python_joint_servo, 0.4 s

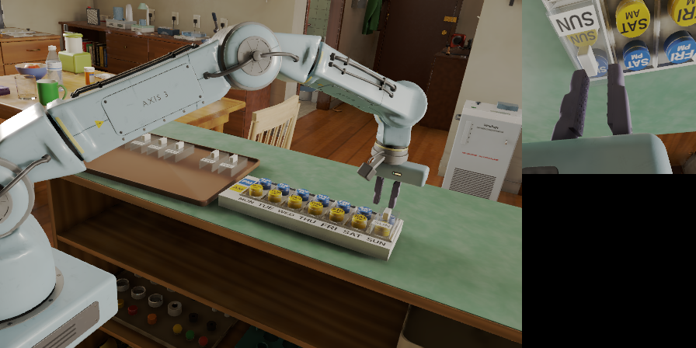R joints 34 60 -13 52 -11 81 -67, 595 -429 92, 0 0 -100, 2 100 0, 20. Torso joints 487. Base. Camera -247 -546 469, 83 39 -39, 45 -89 8
arm.servo_j([0.585, 1.053, -0.232, 0.907, -0.189, 1.419, -1.171])
arm.gripper.move(0.020)
torso.move(0.487)
base.move(0.000, 0.000, 0.000)

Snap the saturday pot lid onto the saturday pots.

arm.servo_j([0.419, 0.913, -0.240, 1.173, -0.135, 1.264, -1.022])
